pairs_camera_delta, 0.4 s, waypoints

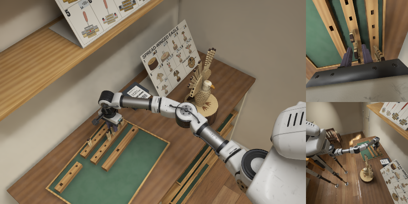R -204 130 1525, 1 63 77, -85 -40 34, 28. Base. Camera 2209, -1 -63 -78

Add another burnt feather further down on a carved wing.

position x=+0 y=+0 z=+0 grip=-28 | base forward=+0 left=+0 turn_left=+0.0
